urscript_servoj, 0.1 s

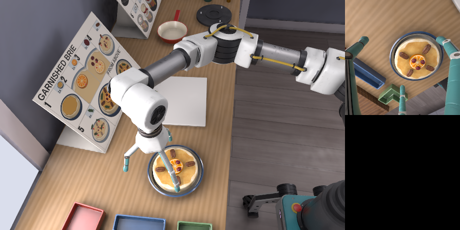R joints 110 20 -81 73 -89 102 41, 655 -9 83, 0 0 -100, -98 -21 0, 175, tips 0 -96 199, 83 48 200, -83 48 199. Torso joints 160. Camera 548 341 841, 8 -58 -81, -100 -8 -5
servoj([1.9273, 0.3548, -1.4063, 1.2768, -1.5544, 1.7781, 0.7221])
rq_move(0)
set_thumb([0.000, -0.096, 0.199])
set_index([0.083, 0.048, 0.200])
set_middle([-0.083, 0.048, 0.199])
set_torso([0.160])

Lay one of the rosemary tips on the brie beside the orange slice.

servoj([1.9275, 0.3744, -1.4052, 1.2759, -1.5543, 1.7803, 0.7104])
rq_move(26)
set_thumb([0.000, -0.083, 0.199])
set_index([0.073, 0.042, 0.200])
set_middle([-0.073, 0.042, 0.199])
